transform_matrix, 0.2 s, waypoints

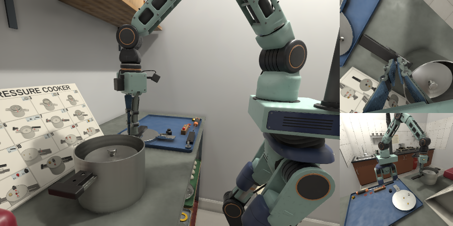R 497 206 935, 0 1 -100, -79 61 0, 8. Base. Camera 235 719 1124, 25 -94 -23, -97 -26 2
matrix: -0.613 -0.790 -0.001 0.497 -0.790 0.612 0.006 0.206 -0.004 0.004 -1.000 0.935; gripper: 0.008
base: 0.000 0.000 0.000

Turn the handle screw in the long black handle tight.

matrix: -0.616 -0.788 -0.003 0.497 -0.788 0.616 0.004 0.206 -0.001 0.004 -1.000 0.935; gripper: 0.000
